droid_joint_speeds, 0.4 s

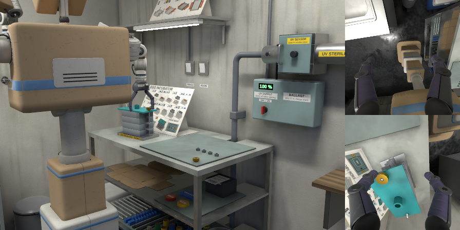R joints 110 -2 111 124 63 4 71, 272 -471 180, 0 0 -100, 18 98 0, 108, tips 0 -65 145, 0 59 147. L joints 142 1 -128 82 -62 55 -103, 431 125 398, 0 0 -100, -1 -100 0, 126, tips 0 75 146, 0 -74 147. Torso joints 636. Base. Camera -1263 429 458, 80 -58 -18, -59 -81 -1

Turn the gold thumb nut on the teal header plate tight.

[0.00, -0.07, 0.01, 0.09, 0.00, -0.03, -0.01, 0.19, 0.000, 0.008, 0.001, 0.000, 0.000, 0.000, 0.00, 0.00, 0.00, 0.00, 0.00, 0.00, 0.00, 0.00, 0.000, 0.000, 0.000, 0.000, 0.000, 0.000, 0.000, 0.000, 0.000, 0.000]
